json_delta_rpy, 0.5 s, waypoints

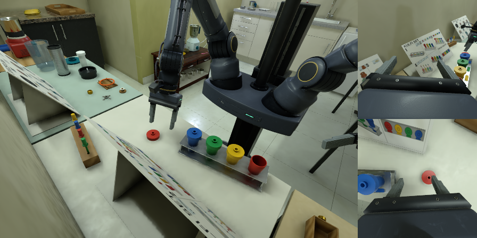R 497 -152 893, 31 12 -94, 34 -94 0, 75. L 435 340 1079, 82 -57 -7, -56 -75 -35, 110. Base. Camera 830 218 1329, -58 -50 -64, -68 73 5

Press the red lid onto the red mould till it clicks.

{"right": {"position": {"x": 14.5, "y": -39.3, "z": -31.6}, "rotation": {"roll": 0.1, "pitch": -0.2, "yaw": -8.6}}, "left": {"position": {"x": 0.1, "y": -0.2, "z": 0.0}}}
